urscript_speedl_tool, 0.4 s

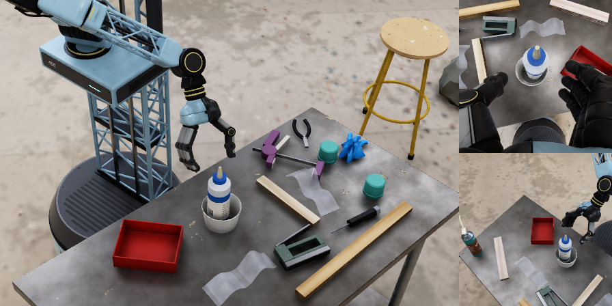R -1 1322 1336, 26 81 -52, -89 0 -45, 98, tips 0 -62 176, 30 60 178, 0 59 178, -30 59 178. Camera 1553, 3 70 72, 100 -4 0

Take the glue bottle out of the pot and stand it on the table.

speedl(in_tool([-0.003, 0.001, 0.063, 0.00, 0.00, 0.00]), a=5)
rq_move(110)
set_thumb([0.000, 0.015, -0.001])
set_index([0.000, -0.015, 0.000])
set_middle([0.000, -0.016, 0.000])
set_ring([0.000, -0.016, 0.000])
